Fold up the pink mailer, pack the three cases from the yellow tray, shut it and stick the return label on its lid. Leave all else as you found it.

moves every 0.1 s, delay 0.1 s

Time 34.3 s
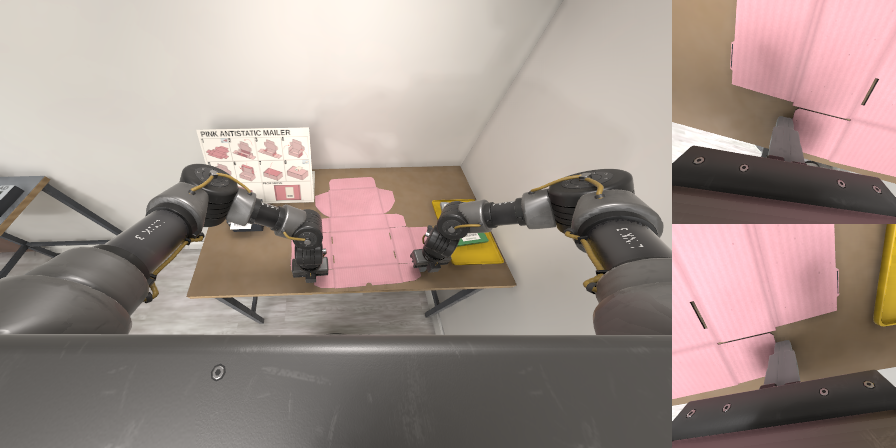C556 R580692329506600501599494510000e618578316 L481692319494600500599506510000e436586328 E500557

R502501486499496500500e509506491 L507501469499495499500
R505500491 L502501478
R507496496500498501510 L496497489499499499510
R507481506500499501507 L492481502500500499507
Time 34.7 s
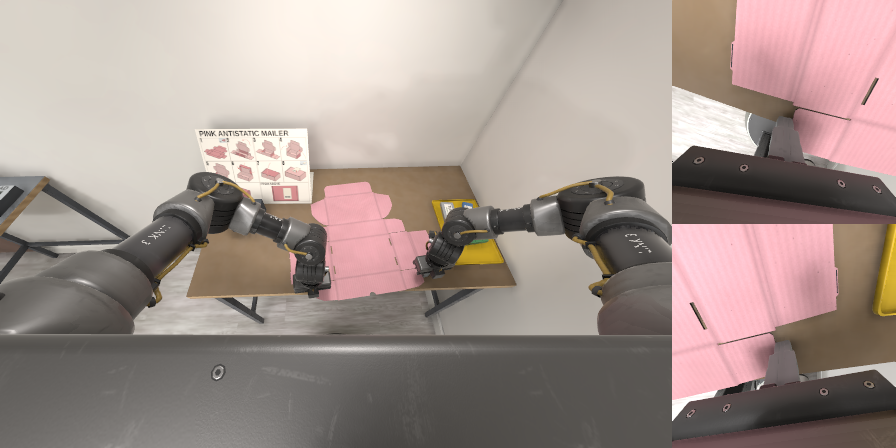C556 R582692325506600501599494515000e621579313 L482692309494600500599506516000e437590326 E500557

R502466516501500502517 L493466516501500499517
R492471533502500503500 L496472534502500498500
R485487547503500504526 L499488549504500497526
R481499554503500505500 L500498557505500496500
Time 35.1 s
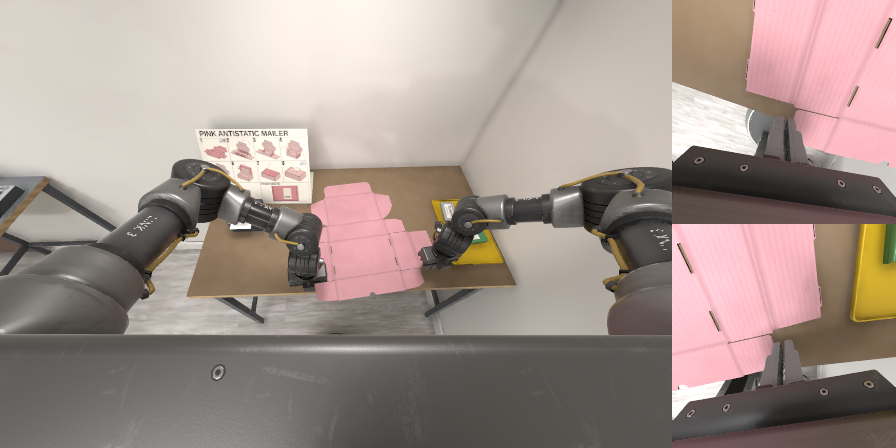C556 R583683329503600502599496516004e624572313 L480683312496600501599504516004e432583329 E500557

R480501556504500505517 L501500559505500496519e492488504
R480500555504500505500 L501500559505500496500e497488504
R480500554504500505509 L501500557506500496509
R483500549504501505500 L501500552505500496500
